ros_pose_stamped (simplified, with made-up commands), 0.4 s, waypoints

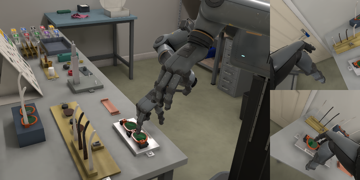R 495 -194 56, -3 0 -100, 97 -22 -3, 61, tips 16 -6 124, 28 99 125, 6 44 74, -13 40 67. L 583 -19 292, 0 0 -100, -100 0 0, 96, tips 17 13 122, 29 -106 123, 6 -107 125, -18 -107 121. Camera 1063 381 618, -58 -67 -46, -76 64 2
right_pose: {position: {x: 0.4950, y: -0.1945, z: 0.0563}, orientation: {x: -0.782, y: -0.623, z: 0.012, w: 0.008}}
right_gripper: {position: 0.0606}
right_thumb: {thumb_x: 0.0164, thumb_y: -0.0059, thumb_z: 0.1235}
right_index: {index_x: 0.0283, index_y: 0.0988, index_z: 0.1250}
right_middle: {middle_x: 0.0056, middle_y: 0.0436, middle_z: 0.0745}
right_ring: {ring_x: -0.0131, ring_y: 0.0402, ring_z: 0.0665}
left_pose: {position: {x: 0.5826, y: -0.0192, z: 0.2921}, orientation: {x: 0.708, y: -0.707, z: 0.000, w: 0.000}}
left_gripper: {position: 0.0960}
left_thumb: {thumb_x: 0.0168, thumb_y: 0.0126, thumb_z: 0.1220}
left_index: {index_x: 0.0291, index_y: -0.1060, index_z: 0.1235}
left_middle: {middle_x: 0.0056, middle_y: -0.1069, middle_z: 0.1246}
left_ring: {ring_x: -0.0180, ring_y: -0.1070, ring_z: 0.1210}

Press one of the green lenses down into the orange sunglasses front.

right_pose: {position: {x: 0.4788, y: -0.1931, z: 0.0329}, orientation: {x: -0.780, y: -0.625, z: 0.016, w: 0.013}}
right_gripper: {position: 0.0616}
right_thumb: {thumb_x: 0.0166, thumb_y: -0.0069, thumb_z: 0.1234}
right_index: {index_x: 0.0282, index_y: 0.0990, index_z: 0.1250}
right_ring: {ring_x: -0.0132, ring_y: 0.0402, ring_z: 0.0659}
left_pose: {position: {x: 0.5826, y: -0.0194, z: 0.2916}, orientation: {x: 0.707, y: -0.707, z: 0.000, w: 0.000}}
